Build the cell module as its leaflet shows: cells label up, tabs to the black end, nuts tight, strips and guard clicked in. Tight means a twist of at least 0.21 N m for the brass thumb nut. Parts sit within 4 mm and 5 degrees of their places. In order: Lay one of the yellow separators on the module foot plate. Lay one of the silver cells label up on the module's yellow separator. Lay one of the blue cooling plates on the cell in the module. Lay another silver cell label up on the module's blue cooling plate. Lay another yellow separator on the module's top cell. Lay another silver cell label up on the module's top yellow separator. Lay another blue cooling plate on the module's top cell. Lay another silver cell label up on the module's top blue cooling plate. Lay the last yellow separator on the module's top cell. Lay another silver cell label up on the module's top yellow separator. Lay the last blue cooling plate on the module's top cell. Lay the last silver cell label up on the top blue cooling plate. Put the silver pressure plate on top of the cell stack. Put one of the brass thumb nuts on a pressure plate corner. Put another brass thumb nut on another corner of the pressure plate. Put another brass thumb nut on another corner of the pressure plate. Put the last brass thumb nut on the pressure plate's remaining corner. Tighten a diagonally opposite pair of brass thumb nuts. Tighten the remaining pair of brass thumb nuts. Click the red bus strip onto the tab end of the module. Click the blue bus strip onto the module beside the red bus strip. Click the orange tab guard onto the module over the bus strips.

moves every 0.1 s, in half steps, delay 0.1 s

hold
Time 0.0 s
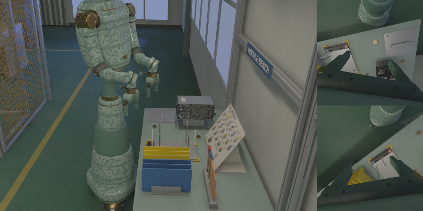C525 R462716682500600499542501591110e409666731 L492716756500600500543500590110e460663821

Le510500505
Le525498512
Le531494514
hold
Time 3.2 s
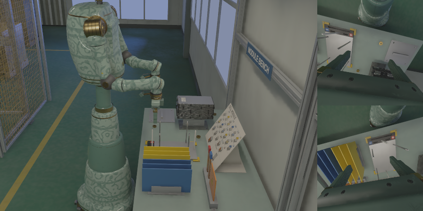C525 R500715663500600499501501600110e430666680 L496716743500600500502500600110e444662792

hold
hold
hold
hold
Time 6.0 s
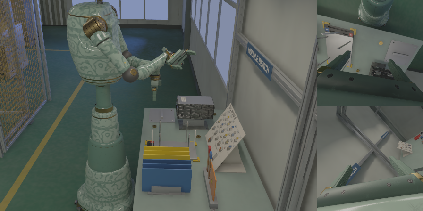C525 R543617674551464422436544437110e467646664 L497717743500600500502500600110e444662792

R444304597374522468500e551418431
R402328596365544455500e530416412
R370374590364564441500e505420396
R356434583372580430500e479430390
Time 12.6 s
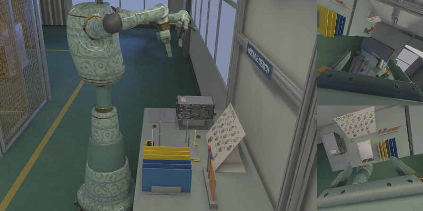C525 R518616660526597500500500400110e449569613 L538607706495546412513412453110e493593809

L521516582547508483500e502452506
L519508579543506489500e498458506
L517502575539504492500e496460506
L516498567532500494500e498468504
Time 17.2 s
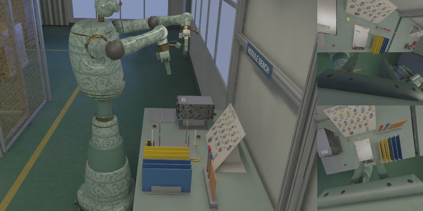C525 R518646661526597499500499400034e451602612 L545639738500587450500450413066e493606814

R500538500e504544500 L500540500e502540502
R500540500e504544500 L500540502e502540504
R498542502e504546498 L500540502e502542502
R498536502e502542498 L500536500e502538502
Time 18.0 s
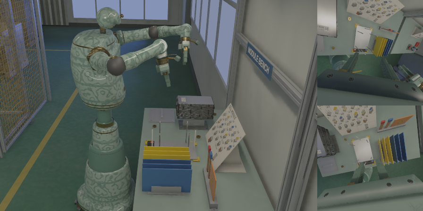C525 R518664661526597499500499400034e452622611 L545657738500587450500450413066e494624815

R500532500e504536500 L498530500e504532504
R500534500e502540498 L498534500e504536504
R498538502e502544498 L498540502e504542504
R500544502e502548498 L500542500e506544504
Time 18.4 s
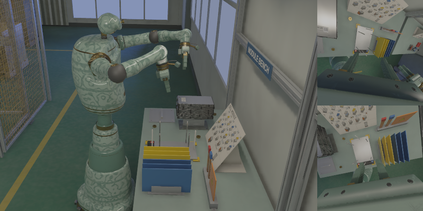C525 R518672661525597499500499400034e453630611 L545665738500587450500450413066e495632816

R500546500e504550496 L500544500e508546507
R500538500e502544496 L500538500e506538504
R498534500e502540498 L498534500e506536504
R498540500e504546498 L498540502e506542504
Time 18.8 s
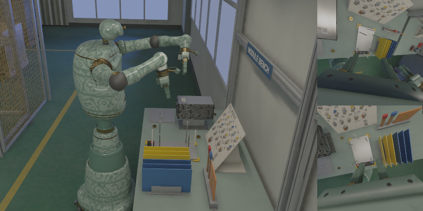C525 R518681661525597499500499400034e454640611 L545674738500587450500450413066e496641817

R500538500e504544496 L500540502e508542507
R500536500e504542498 L500536500e506538504
R498534500e502540498 L498534500e506534504
R498536500e504542498 L498536500e508538505
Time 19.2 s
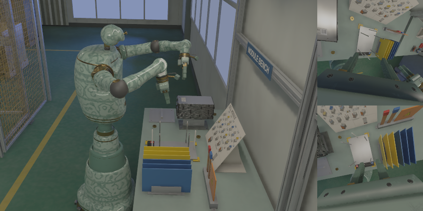C525 R518689660525597499500499400034e454650610 L545682738500587450500450413066e497650818

R498542502e506548496 L500542500e510546505
R500544502e506550496 L500542500e510544505
R500540500e504546496 L500540500e508540507
R500536500e504542496 L498536500e508536507
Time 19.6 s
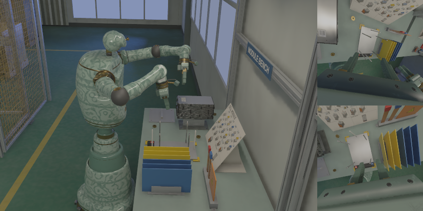C525 R518699661525597499500499400034e456660609 L545692738500587450500450413066e499659819

R498536500e504542496 L498534500e508538507
R498536500e504544496 L498536500e510538507
R500540500e506548496 L500540500e510542507
R500538500e506548496 L500540502e510542507
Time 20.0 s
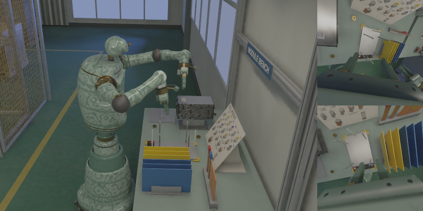C525 R518707660525597499500499400034e457670609 L545700738500587450500450413066e501668821

R498532502e504540496 L498532502e510536507
R498530502e506540496 L496528500e510534507
R498526500e508544497 L496526500e510534505
R500520500e506534498 L500520500e508526505
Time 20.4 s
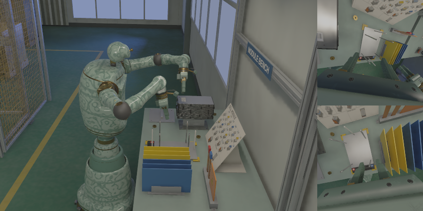C525 R518714661525597499500499400034e458680608 L545707738500587450500450413066e503676822

R498514500e502522498 L498512500e504516504
Re502516498 L496506500
R498502500500500498500
hold
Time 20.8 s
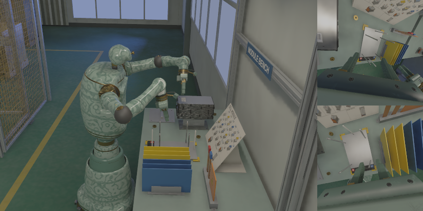C525 R518716661526597499500499400034e459683608 L545709738500587450500450413066e504678823

hold
hold
R500504502 L500504502
R500516502500500502500e510526501 L502518500e504516502
R500532500e514552499 L502534500e510532505
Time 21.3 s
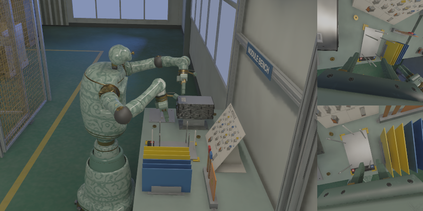C525 R517717661526597499500499400034e459685608 L545710738500587450500450413066e504679823

R502544498e514564499 L502544500e512544507
R500538500e510556499 L500538500e511540509
R496524502e508540499 L496522502e508528507
Re506522498 L494506502e504512504
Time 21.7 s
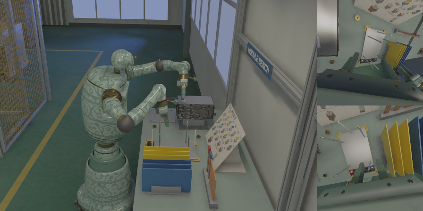C525 R518725661525597499499499400034e462697608 L545719738500587450500450413066e507688825

hold
R498498500500500500500
hold
hold
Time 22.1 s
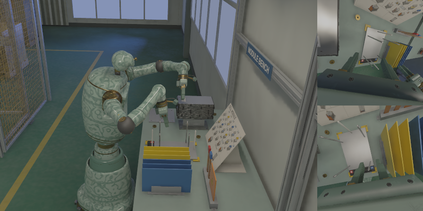C525 R518725661526597499499499400034e462698608 L545718738500587450500450413066e507688825

hold
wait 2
R500498500498498500500e498486500
R500498498496496500500e492476497
R502498496e488468497
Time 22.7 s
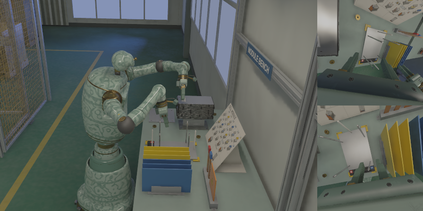C525 R518725660526597498501498400034e462695608 L545718738500587450500450413066e507688825

R500498494e486470497
R499498492e484472495
R499498490e480472497 Le500498500
R499498490e478474497
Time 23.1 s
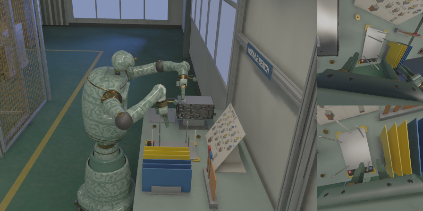C525 R518725659525597498501498400034e458689607 L545718738500587450500450413066e507687825

R499500490502502500500e482484497
R497500492502504500500e484488497
R496500494502502500500e490492499
Re494494500
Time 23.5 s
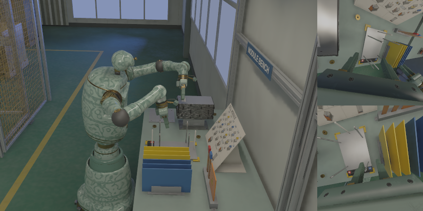C525 R518725657525597499500499400034e455686606 L545718738500587450500450413066e507687825

hold
hold
hold
hold
R497516478 L524504500
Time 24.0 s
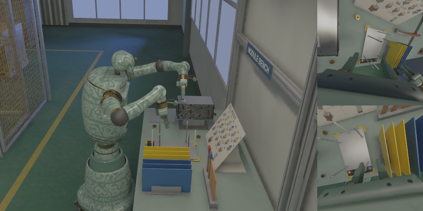C525 R518725657525597499500499400034e454685606 L545718738500587450500450413066e507687825

R497534454 L552508499
R498548436502502498500 L574512497
R497556428 L584512497
R496560434 L576512499
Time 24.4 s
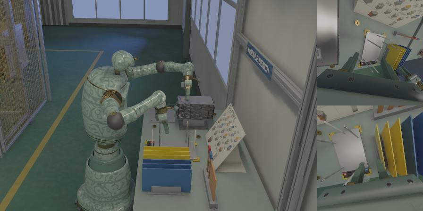C525 R518734646526597500499500400034e445694603 L558721738499587450500450413066e509687815

R497558448 L560510500
R498556472 L536504500
R497554492 L512500501
R498550500
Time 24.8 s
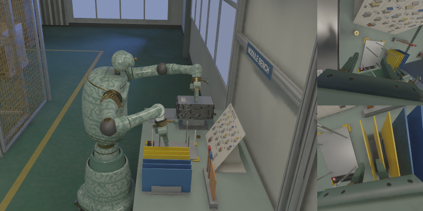C525 R518747637526597500499500400034e440699602 L568722738499587450500450413066e510687806

R498544500
R498526500
R498508500
hold
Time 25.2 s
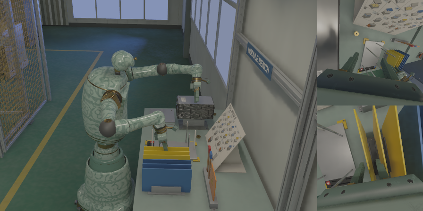C525 R517755637526597500499500400034e440699602 L568722738500587450500450413066e510687807

hold
hold
R500498502500500500466 L505522510
L509542523
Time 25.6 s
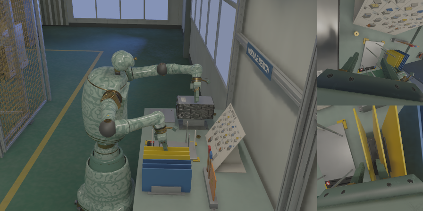C525 R517754637526597500499500400025e440699602 L569724739500587450500450413066e510688807

L510546531
R500494498 L508538533
R498472498 L504520534
R500446500 L500504538
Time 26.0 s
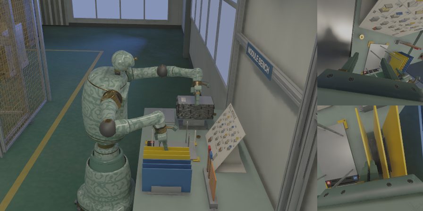C525 R517752637526597500499501400004e440699602 L571733746500587450500450413065e510693813

R502422504502500498500 L499498540
R505406508504500498500 L499498540
R507400512506500500500 L499498540
R511398515508500499500 L500498538
